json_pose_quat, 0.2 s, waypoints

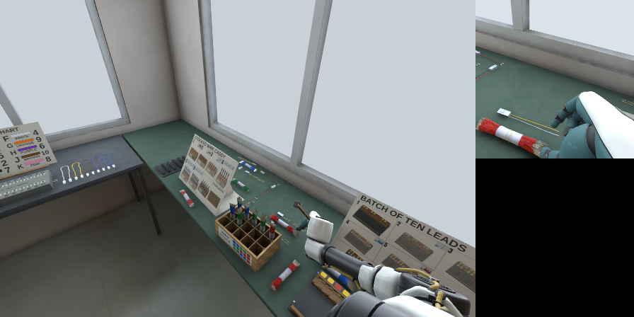R 341 -663 860, 47 1 -88, 7 -100 3, 19, tips 15 23 124, 16 71 126, 6 43 74, -10 41 66, -22 39 60. Base. Head -40 32. Camera 58 -65 1574, 65 -55 -53, -64 -76 0
{"arm": {"position": [0.341, -0.663, 0.860], "rotation": [0.006, 0.969, 0.036, 0.245], "gripper": 0.019, "thumb": [0.015, 0.023, 0.124], "index": [0.016, 0.071, 0.126], "middle": [0.006, 0.043, 0.074], "ring": [-0.010, 0.041, 0.066], "little": [-0.022, 0.039, 0.060]}, "base": [0.000, 0.000, 0.000], "head": [-0.700, 0.551]}

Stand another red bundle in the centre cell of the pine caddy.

{"arm": {"position": [0.337, -0.663, 0.854], "rotation": [-0.003, 0.965, 0.023, 0.260], "index": [0.015, 0.071, 0.126], "middle": [0.006, 0.044, 0.074], "little": [-0.021, 0.039, 0.060]}, "head": [-0.698, 0.551]}
